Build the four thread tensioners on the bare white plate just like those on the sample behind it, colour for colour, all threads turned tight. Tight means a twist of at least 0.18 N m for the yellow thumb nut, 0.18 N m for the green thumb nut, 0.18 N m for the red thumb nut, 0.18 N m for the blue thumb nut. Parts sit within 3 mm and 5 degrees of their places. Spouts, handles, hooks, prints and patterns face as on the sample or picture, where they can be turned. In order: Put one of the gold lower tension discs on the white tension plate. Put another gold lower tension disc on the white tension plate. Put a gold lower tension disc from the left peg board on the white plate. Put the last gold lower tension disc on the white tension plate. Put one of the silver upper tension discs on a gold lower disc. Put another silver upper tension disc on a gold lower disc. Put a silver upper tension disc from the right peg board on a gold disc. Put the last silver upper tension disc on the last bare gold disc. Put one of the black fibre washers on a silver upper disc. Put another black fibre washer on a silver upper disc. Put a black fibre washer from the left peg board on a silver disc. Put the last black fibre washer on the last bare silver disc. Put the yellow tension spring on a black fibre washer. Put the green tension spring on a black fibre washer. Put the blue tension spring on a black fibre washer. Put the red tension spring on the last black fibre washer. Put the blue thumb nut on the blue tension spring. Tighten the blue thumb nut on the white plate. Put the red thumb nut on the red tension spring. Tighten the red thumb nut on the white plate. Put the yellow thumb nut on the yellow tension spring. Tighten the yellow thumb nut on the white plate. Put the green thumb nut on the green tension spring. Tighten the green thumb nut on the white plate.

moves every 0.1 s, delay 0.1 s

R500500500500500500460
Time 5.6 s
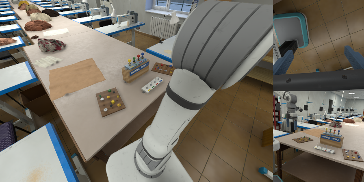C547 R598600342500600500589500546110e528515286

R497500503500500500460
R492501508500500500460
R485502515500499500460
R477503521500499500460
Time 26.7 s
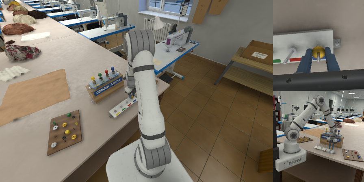C547 R492672394500600500571500570027e503537340

R500508500
R500505500500500500510
R500502500501500500509
hold
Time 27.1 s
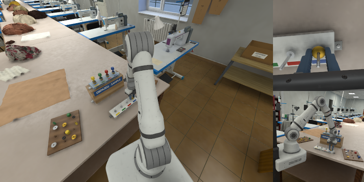C547 R492675394500600500571500570031e503539343

hold
hold
hold
R500492500
R500484500
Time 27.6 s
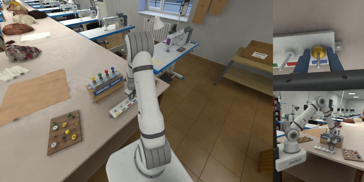C547 R492674394500600500571500570036e503539342

R501474500
R503467501
R514463510
R527465521
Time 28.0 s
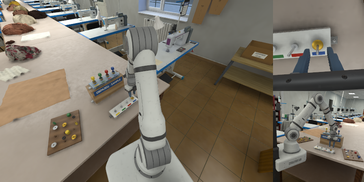C547 R494661396500600501571500570036e506532335

R537475530
R542486533
R545496534
R545503534
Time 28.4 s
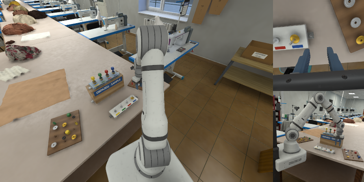C547 R509653407500600500571500570036e512533336

R544511534
R541517533
R535524528
R528528521
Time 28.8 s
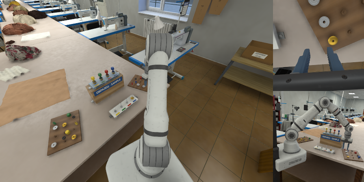C547 R528659421500600500571500570036e521541346

R517528513
R509526507
R504519503
R501512501
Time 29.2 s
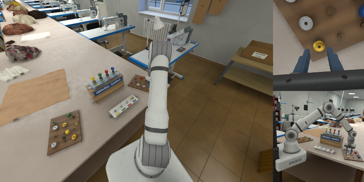C547 R535671426500600500571500570036e526552356

R500506500500500500500
hold
hold
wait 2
R500504500
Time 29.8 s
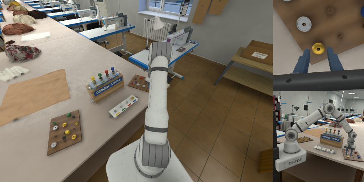C547 R535673426500600500571500570036e526553357

R500509500
R499510500
R499507500
R500504500
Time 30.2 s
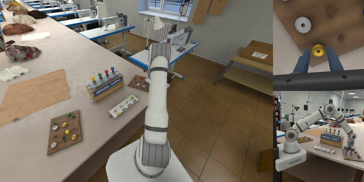C547 R535676426500600500571500570036e526555358

R501502500
R500501500
R500500500
R500500500500500500480
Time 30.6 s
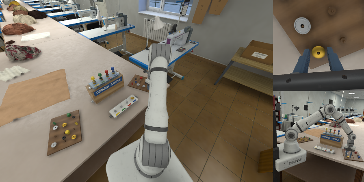C547 R535677426500600500571500570036e526555358

hold
hold
hold
hold
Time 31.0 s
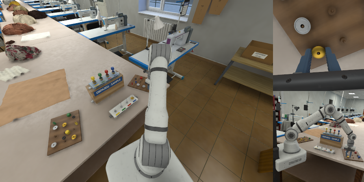C547 R535677426500600500571500570029e526555358

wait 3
R500493500
R498485498
R492477493
R485474487
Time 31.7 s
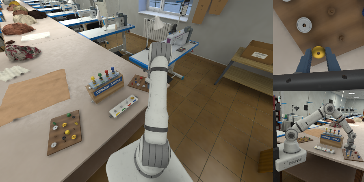C547 R533672425500600500571500570029e525552355

R476475480
R469479474
R465484471
R464487471
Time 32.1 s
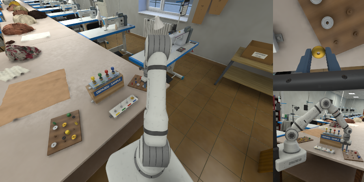C547 R521662415500600501571500570029e519541346

R464490470
R464492470
R464494470
R464496470
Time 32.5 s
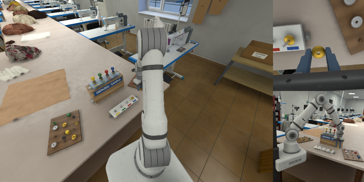C547 R505659403500600500571500570029e511534337

R463498469
R463498470
R466500472
R469503474
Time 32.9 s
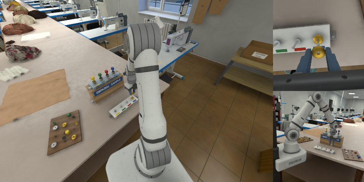C547 R491658391500600500571500570029e506530331

R474505479
R481507484
R490508492
R497507498
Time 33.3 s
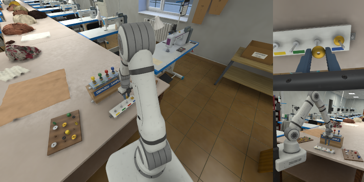C547 R481661383500600500571500570029e500529328

hold
hold
hold
R500501500
R501502499
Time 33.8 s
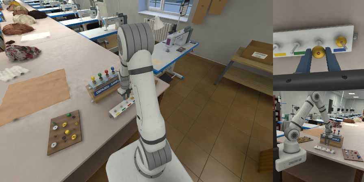C547 R481662383500600500571500570029e499530329

R501503499
R501503500
R500504500
R500504500
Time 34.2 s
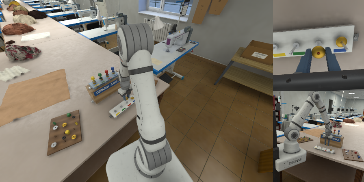C547 R481663383500600500571500570029e499531330

hold
hold
hold
R500506500
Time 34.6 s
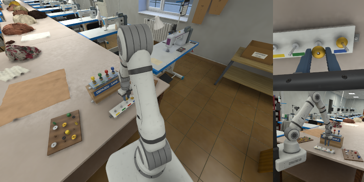C547 R481664383500600500571500570029e499531330

R500513500
R500517500
R500517500
R500515500
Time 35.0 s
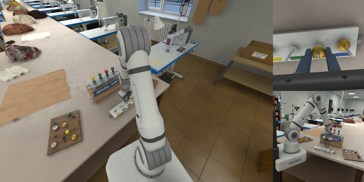C547 R481670383500600500571500570029e498533333

R500512500
R500508500
R500504500500500500510
R500502500500500500507
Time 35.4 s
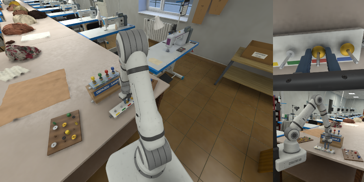C547 R481674383500600500571500570029e496536337

hold
hold
hold
hold
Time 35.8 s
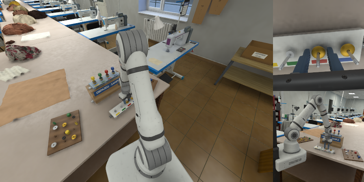C547 R481675383500600500571500570036e496536337

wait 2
R500493499
R500485499
R500474499
R497466497
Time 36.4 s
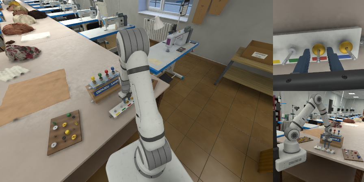C547 R481669383500600500571500570036e498533333

R485464487
R472466476
R464474469
R460481466
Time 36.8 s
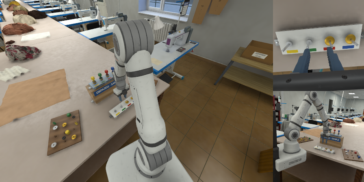C547 R470655374500600500571500570036e497525319

R458487464
R457490463
R457492464
R457494464
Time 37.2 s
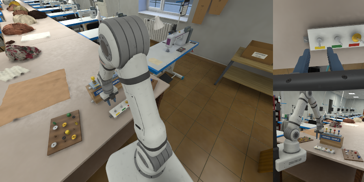C547 R454650361500600500571500570036e493523311

R456496463
R456497463
R456498463500500500500
R456499463
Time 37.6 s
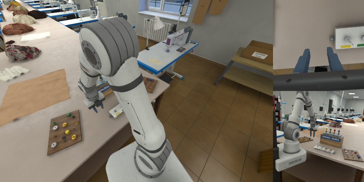C547 R433648343500600501571499570036e484523303

R456500463
R456502463
R456504463
R457505464
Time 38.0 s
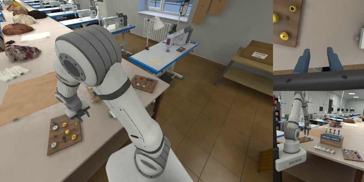C547 R414649327501600501571499570036e474526298

R460507467
R465508471
R472510476
R479511482
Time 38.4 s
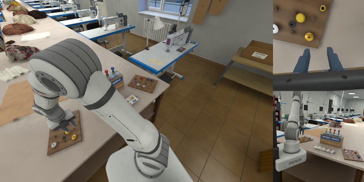C547 R399652314501600500571499570036e464531294

R487510490
R493508495
R498505498
hold
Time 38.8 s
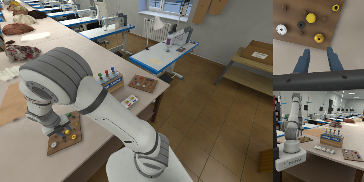C547 R395656311500600500571500570036e460533293

hold
hold
R500506501
R500514502
R501521503
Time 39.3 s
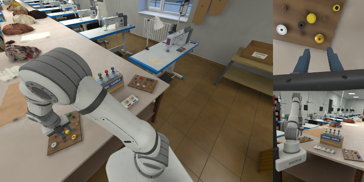C547 R395657312500600500571500570036e458535294

R501524502
R500526501
R500525501
R500519501
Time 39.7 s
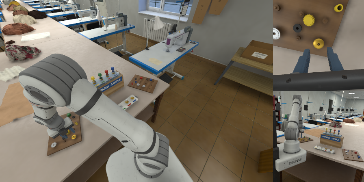C547 R395668312500600500571500570036e453540296

R500512500
R500506500
hold
hold
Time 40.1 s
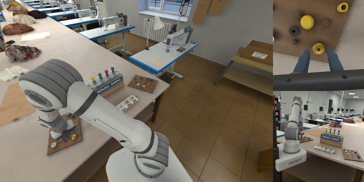C547 R395673313500600500571500570036e451542296

hold
R501505499
R501509499
R500510500
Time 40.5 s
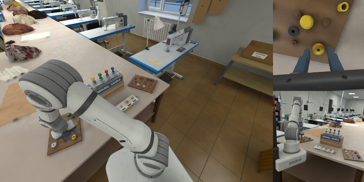C547 R395675312500600500571500570036e450542296

R500507500
R500504500
R500502500
hold
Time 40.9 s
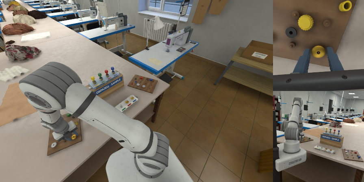C547 R395677312500600500571500570036e449544297

R500500500500500500480
R500500500
hold
hold
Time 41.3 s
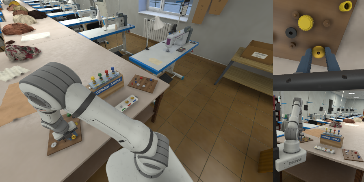C547 R395677312500600500571500570027e449544297

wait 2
R501493500
R502486501
R509478507
R517475513
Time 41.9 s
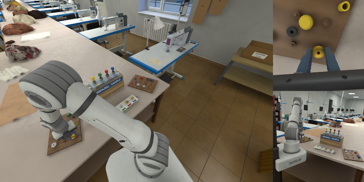C547 R396673313500600500571500570027e452540297

R525476520
R532480525
R535485528
R536488528
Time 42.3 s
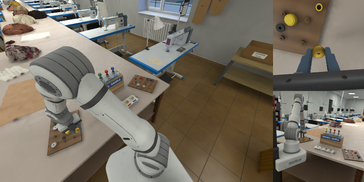C547 R408664322500600500571500570027e464532300

R536490528
R537492529
R537494529
R537495529
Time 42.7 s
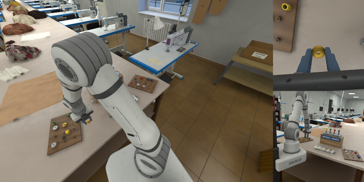C547 R424660334500600500571500570027e474528305

R537496529
R537497529
R537498530
R537500529
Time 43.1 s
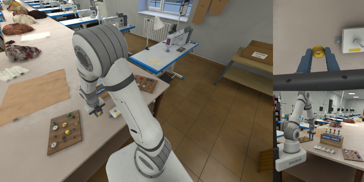C547 R440658347500600500571500570027e483526309

R535501528
R533502525
R527505520
R519507515500500500500
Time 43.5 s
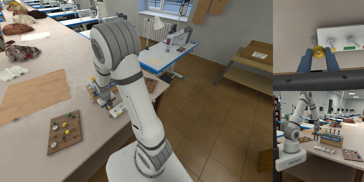C547 R455659358500600500571500570027e489526315

R509507508
R503506503
R500504500
hold
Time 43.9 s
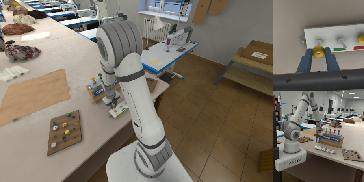C547 R459662361500600500571500570027e489527318

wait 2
R500500500
R500502500
R500503500
R500503500
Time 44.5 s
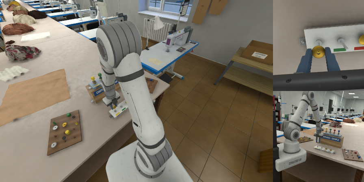C547 R458662361500600500571500570027e489527318

R500503500
R500504500
hold
hold
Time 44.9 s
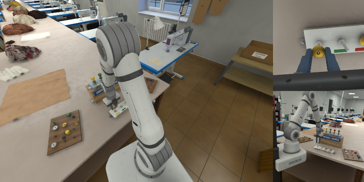C547 R458664361500600500571500570027e488528319

hold
R500506500
R500513500
R500517500
